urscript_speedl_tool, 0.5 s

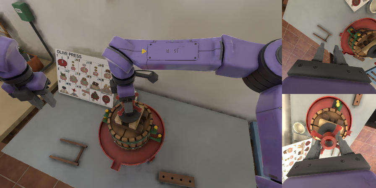R -49 419 289, 1 100 0, 17 0 -99, 58. L -330 392 265, 0 100 0, 98 0 17, 32. Base. Head 0 52. Camera 754, 0 79 62, 100 0 0

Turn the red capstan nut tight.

speedl(in_tool([0.002, -0.072, -0.023, 0.00, 0.00, 0.00]), a=5) # right
rq_move(236) # right
speedl(in_tool([0.000, 0.000, 0.000, 0.00, 0.00, 0.00]), a=5) # left
rq_move(168) # left
set_base([0.000, 0.000, 0.000])
set_head([0.00, 0.00])
